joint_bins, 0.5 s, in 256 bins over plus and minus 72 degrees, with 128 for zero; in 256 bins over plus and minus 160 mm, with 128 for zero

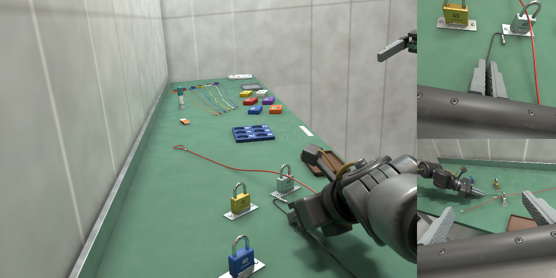R joints 58 32 -41 139 -60 -23 -85, 444 -9 1103, 35 89 -30, 94 -33 11, 110. L joints 27 66 -53 125 -16 -38 -104, 522 304 865, 76 -30 -57, -37 -93 0, 6. Torso joints 710. Camera 217 826 1215, 67 -68 -31, -73 -68 -8

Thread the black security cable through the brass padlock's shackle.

128 128 128 128 128 128 128 255 128 128 128 128 128 128 128 0 128
